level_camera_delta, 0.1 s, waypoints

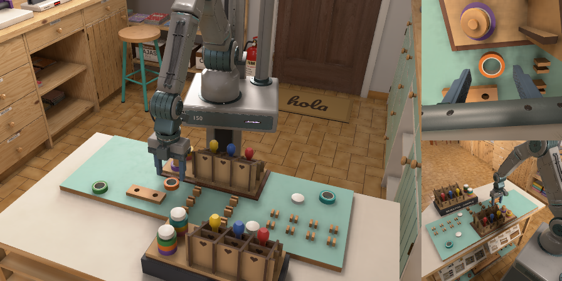R -116 725 928, 0 100 0, 93 0 -37, 63. Base. Camera 1592, 0 55 83, 100 0 0

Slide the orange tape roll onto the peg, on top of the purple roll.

R500515501500501500500 B500500500
